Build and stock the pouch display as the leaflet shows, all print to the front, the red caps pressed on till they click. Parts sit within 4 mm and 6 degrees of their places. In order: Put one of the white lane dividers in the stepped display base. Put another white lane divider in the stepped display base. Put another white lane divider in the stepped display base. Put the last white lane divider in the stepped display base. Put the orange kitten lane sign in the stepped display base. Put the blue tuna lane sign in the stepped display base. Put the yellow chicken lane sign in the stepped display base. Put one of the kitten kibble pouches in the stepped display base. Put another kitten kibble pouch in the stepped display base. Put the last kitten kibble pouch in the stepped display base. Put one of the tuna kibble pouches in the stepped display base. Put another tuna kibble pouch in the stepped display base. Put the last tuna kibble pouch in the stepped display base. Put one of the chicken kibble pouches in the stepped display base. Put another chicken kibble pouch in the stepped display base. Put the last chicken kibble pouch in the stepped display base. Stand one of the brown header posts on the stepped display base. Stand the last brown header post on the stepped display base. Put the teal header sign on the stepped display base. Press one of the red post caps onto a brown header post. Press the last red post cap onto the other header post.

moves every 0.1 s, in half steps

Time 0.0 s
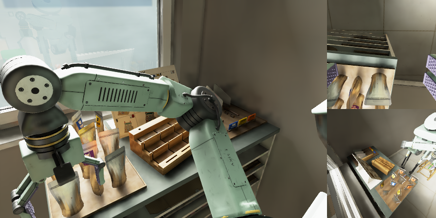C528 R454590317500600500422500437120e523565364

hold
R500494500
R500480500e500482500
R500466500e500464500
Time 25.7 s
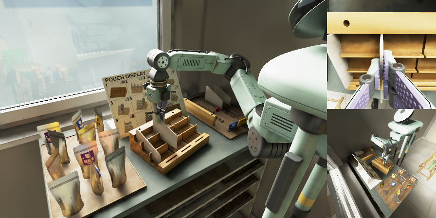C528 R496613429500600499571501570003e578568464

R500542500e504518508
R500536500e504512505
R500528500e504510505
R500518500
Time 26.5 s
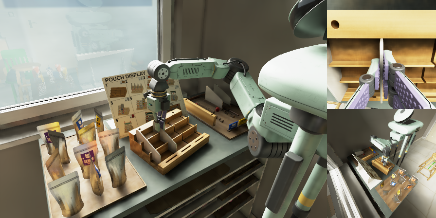C528 R496621429500600499571501570003e579572465

hold
hold
hold
hold
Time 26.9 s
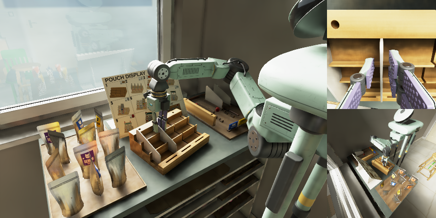C528 R496621429500600499571501570022e579572465

hold
R500496500
R500480500
R500458500
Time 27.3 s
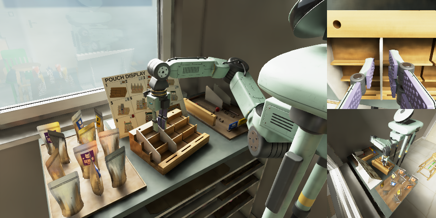C528 R496619429500600499571501570022e579571465

R502430504502500501500e507466488
R509412511505502504500e517458483
R531420540505504506500e545470489
R551448567507504508500e570494499
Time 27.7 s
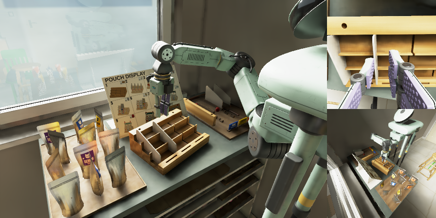C528 R498605432497600502572501570022e583565463

R564476589508506506500e589510503
R568496589508506506500e590522502
R569504592508504506500e592530500
R569506592510504507500e590530496
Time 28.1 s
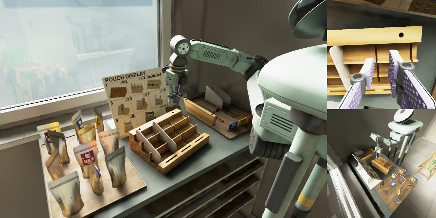C528 R513602453491599508574501567022e601569463

R570506593510506507500e586530491
R570506591510506507500e581532487
R570506593511506505500e577528482
R569506592509504504500e577504469
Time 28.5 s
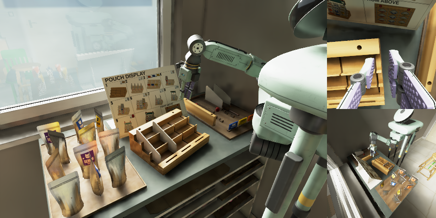C528 R528603472486598515577501564022e618575461

R569506592509504504500e572500466
R572504592510506507500e564512470
R570504593510506507500e556526477
R570504593510506507500e549530481
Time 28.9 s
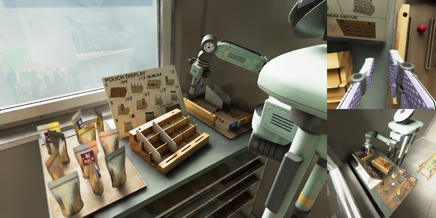C528 R542604491482596521579501561022e632578455

R569506592511504505500e540528482
R570506593511506505500e537528483
R570506593511506505500e532526484
R569504592511506505500e527526487
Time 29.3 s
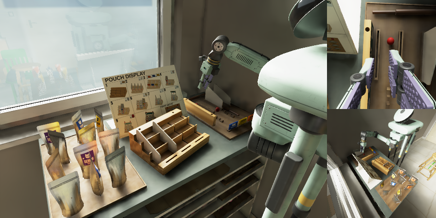C528 R556605511479594528581501559022e639583452

R568506589511504505500e520522490
R567506591511506505500e515520493
R568512589511506505500e515522493
R558516580508504506500e510522497
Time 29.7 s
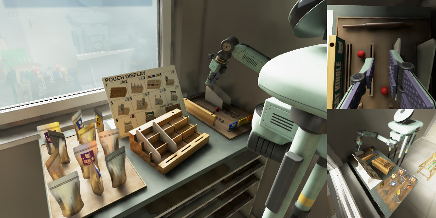C528 R569607529476591535583500556022e643588450

R545520557
R524520535
R508514513
hold
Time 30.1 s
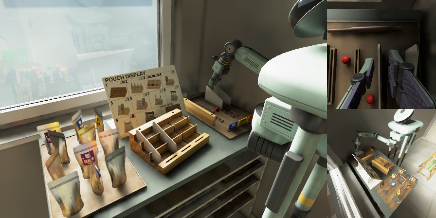C528 R574610535475590536583501556022e643591451

R498500499
hold
hold
hold
R500512500
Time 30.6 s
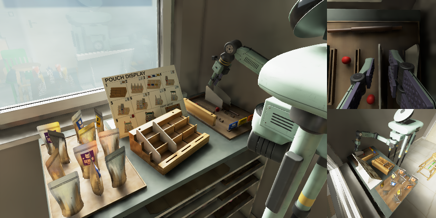C528 R574610535476590536583500556022e643591451

R500526497
R501540498
R501546498
R500538500
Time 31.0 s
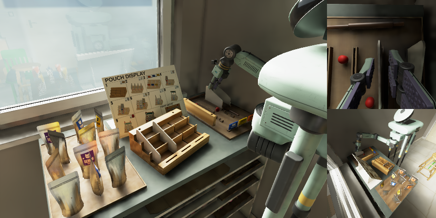C528 R574617535476590536583500556022e645596450

R500526500
R500512500
hold
hold
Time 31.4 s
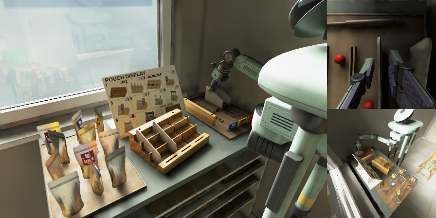C528 R574621535476590536583500556022e645598450

R501500498501500498478
hold
R500500500
hold
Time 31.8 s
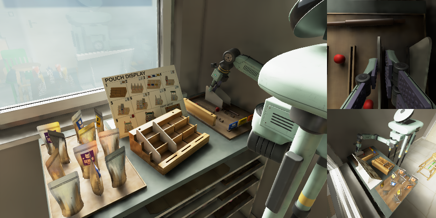C528 R574621535476590536583500556007e645598450

hold
hold
hold
hold
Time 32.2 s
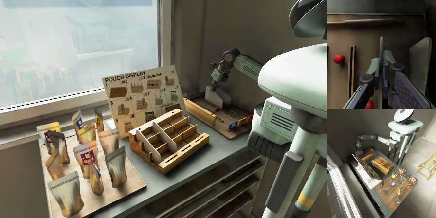C528 R574621535476590536583500556003e645598450

hold
hold
R500490500e502490497
R500480500e497480500
R500466500
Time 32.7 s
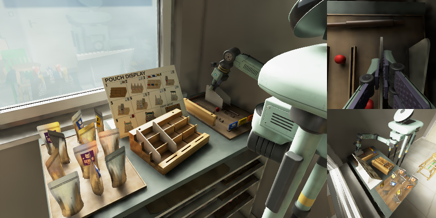C528 R574619535476590536583500555003e645596450

R496456495
R483442475
R467436451500498500500
R452444430500496500500e503468492
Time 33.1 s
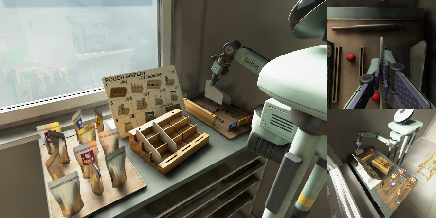C528 R572610532476590536583500556003e644591450

R442458416499494502500e503470492
R439470411499494502500e502478494
R438474408499492502500e497482498
R437478410498492499500e496480499
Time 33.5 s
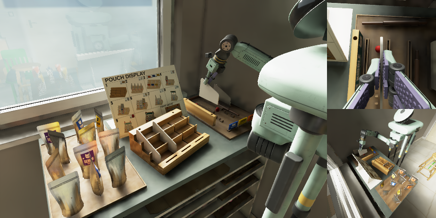C528 R559601512474590536581500559003e645585448

R438480408498492499500e490478503
R437482407497494500500e485476507
R433484405499494502500e480472507
R433486405499494502500e475472511
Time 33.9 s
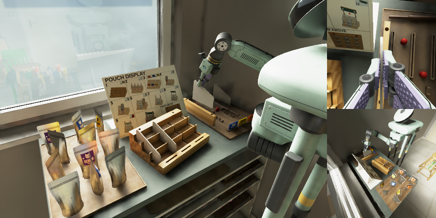C528 R547597493473590534578500563003e642580449

R435486406500492500500e471472513
R435486406497492500500e465468514
R435486406497492500500e461462513
R435488406499494502500e452460515
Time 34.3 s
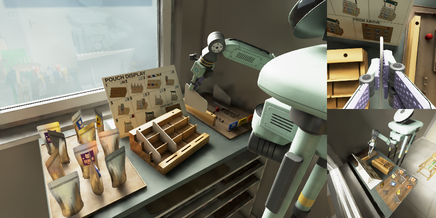C528 R534595474471590533575500566003e635573451

R433488405500494500500e447456516
R436492408500494500500e443456513
R436492408497492500500e431472524
R442496416499494502500e425492532
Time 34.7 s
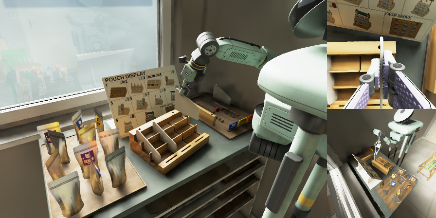C528 R521593454470590532572499569003e623565455

R450504426e431490524
R468514452500498500500e457490511
R485520477e484498505
R496516495e498504503
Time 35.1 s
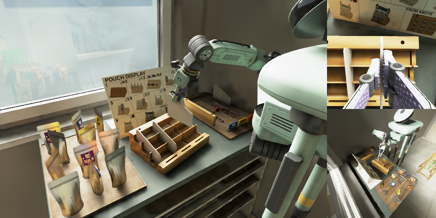C528 R514595444469590531571500571003e613563458

hold
hold
hold
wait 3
R500500503
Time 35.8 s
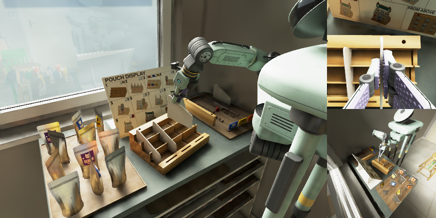C528 R514596444469590531571500571003e613564458

hold
hold
hold
R501504498
R501508498
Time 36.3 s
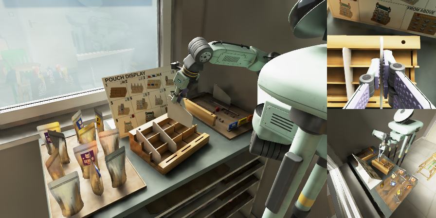C528 R514596444469590531571500571003e613564458

R501516498
R500522500
R500534500
R497544500
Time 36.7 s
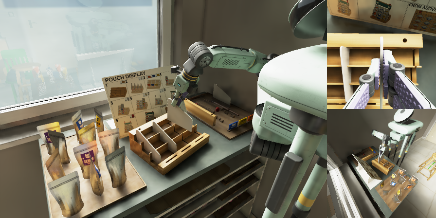C528 R514601444469590531571500571003e614566459

R497548500e504514505
R499550502e505512504
R502548501
R500550500
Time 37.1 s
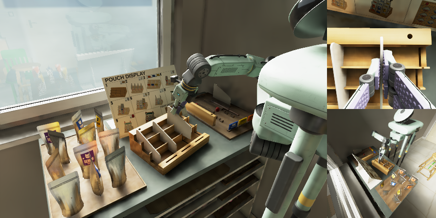C528 R513611444469590531571500571003e614569460

R500544500
R500538500
R500528500
R500518500
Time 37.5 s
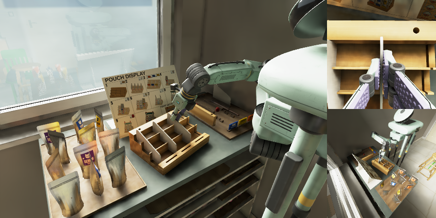C528 R513619444469590531571500571003e614573462

R500508500
hold
hold
R500500500500502500516
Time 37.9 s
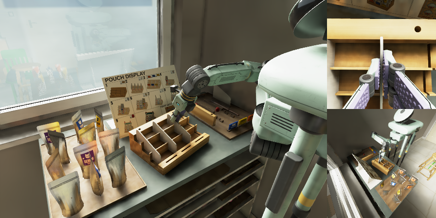C528 R513620444469590531571500571003e614573462

hold
hold
hold
hold
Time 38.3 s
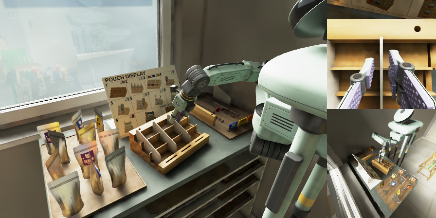C528 R513620444469590531571500570022e614573462

hold
R500498500
R500480500e504488495
R503460502498502499500e504480491
R511436515498516499500e503466485
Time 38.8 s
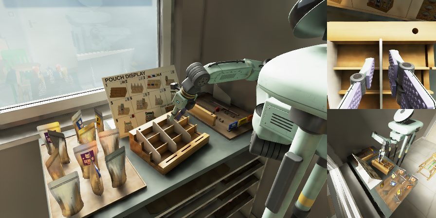C528 R514616444470590531572500570022e614571461

R523424529497532498500e503460482
R534434545495550496500e496478492
R542456555494560495500e496486495
R547474564491564496500e505482489
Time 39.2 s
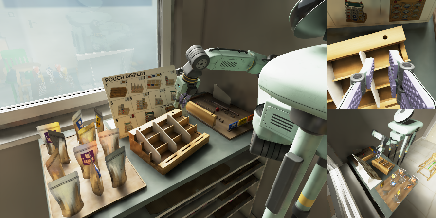C528 R519604451480591535587501549022e615566459

R549482565492564497500e516472482
R552486568492566497500e517474480
R551492567491564499500e513480482
R552496568491566499500e513484485
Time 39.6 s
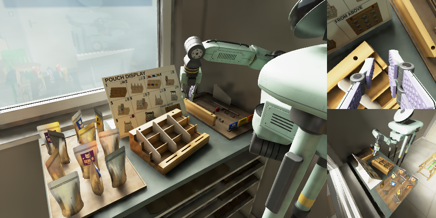C528 R530600466499594533600500500022e618562455

R552498568493566500500e512486487
R551502567493564502500e513490489
R551504567493564502500e511494491
R549506565493564502500e509496494
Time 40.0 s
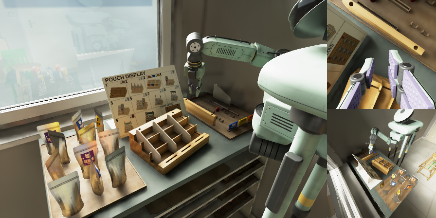C528 R540600480512596524590500456022e620560453

R551506567495566504500e508500496
R550508564495564506500e508502499
R550508564495562506500e507506500
R549508565495564506500e504506501
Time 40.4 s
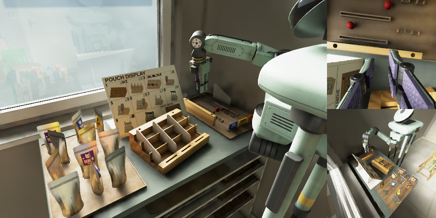C528 R550602494517598513560500420022e622560453

R546510566497564508500e500506503
R548510567498564506500e502510504
R549510565500564507500e501510506
R547510564500562507500e502512504
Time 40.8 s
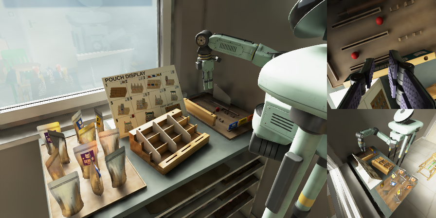C528 R560604507515599502519499402022e622562454

R548510567501564508500e498510506
R548510567501564508500e497512508
R548512567504564508500e496514509
R546512566504564508500e493514510
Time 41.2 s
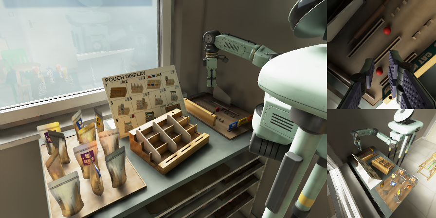C528 R570606521509600497473499404022e621565456

R546512566504564508500
R548512567505564506500
R548514567508564506500
R549516568506558505500
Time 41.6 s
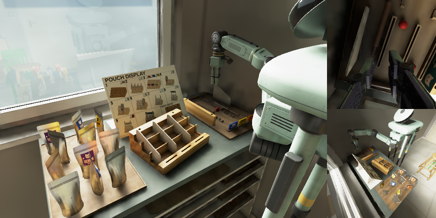C528 R580608535502600497433499426022e618569458

R548518567506550505500e473516517
R537522554506532502500
R524518535
R510510517503502500500
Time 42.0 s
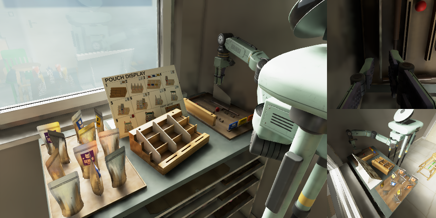C528 R587612546500600500417499445022e613572462

hold
R500500500501500498500
hold
R500502500
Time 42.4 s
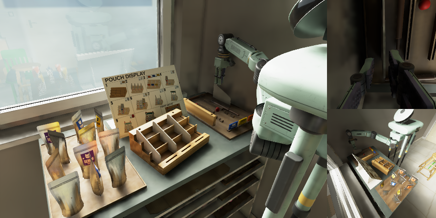C528 R588612546500600500417500445022e613572462

R498512499
R498526496
R500538497
R501544498500498500500
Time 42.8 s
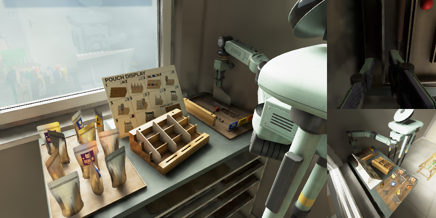C528 R588617546500600500417500445022e615574462

R500538500
R500526500
hold
R500504500
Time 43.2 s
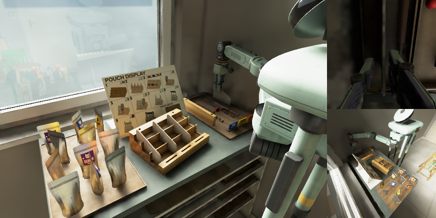C528 R588623546500600500417500444022e617577462

hold
R498502499500500500478
hold
R500500500
